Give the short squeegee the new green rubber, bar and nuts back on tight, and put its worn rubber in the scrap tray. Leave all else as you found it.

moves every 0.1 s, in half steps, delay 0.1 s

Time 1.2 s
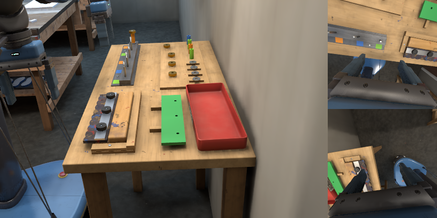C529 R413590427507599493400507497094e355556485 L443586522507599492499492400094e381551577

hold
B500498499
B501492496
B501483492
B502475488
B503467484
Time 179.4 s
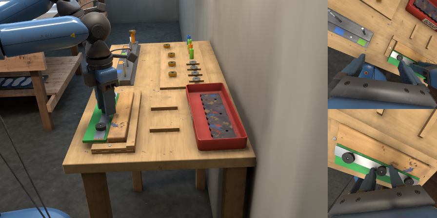C529 R449614457500600500557500418038e375547427 L439595501537593497527486405094e340563511

R492456473501504486540
R487454449502506474540
R481460422505508462540
R477468403506510452540
R471470397507510448533
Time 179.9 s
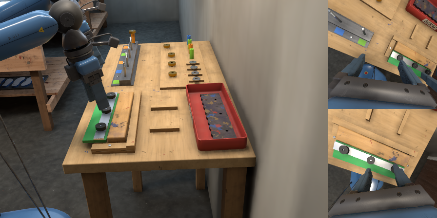C529 R446603444523597503551490415068e360557420 L439595502537593496527486405094e340563511

R474470395505510448500
R475470399505510450500
R476470407504510452500
R481476426503508462500
R486484451502506474500
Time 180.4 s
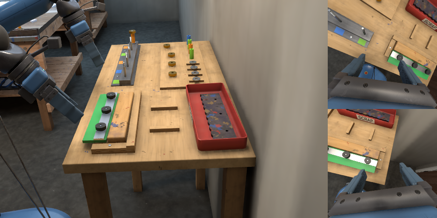C529 R438595417564577504535475410094e325565407 L438595501537593496526486405094e340563511

R494492473
R499498492500502496500
hold
hold
hold
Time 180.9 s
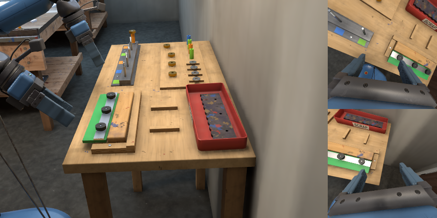C529 R437593412571571503531473409094e317565407 L439595501537593497527486405094e340563511

hold
hold
hold
hold
hold
hold
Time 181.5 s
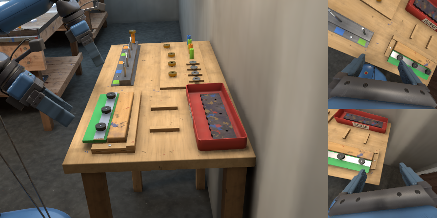C529 R437593412571571503531473409094e317565407 L438595501537593497527486405094e340563511

hold
hold
hold
hold
hold
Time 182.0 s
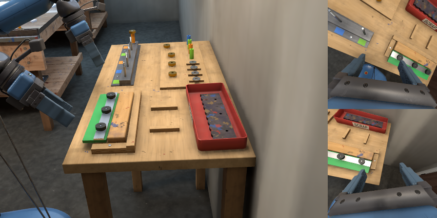C529 R437593412571571503531473409094e317565407 L438595501537593497527486405094e340563511

done
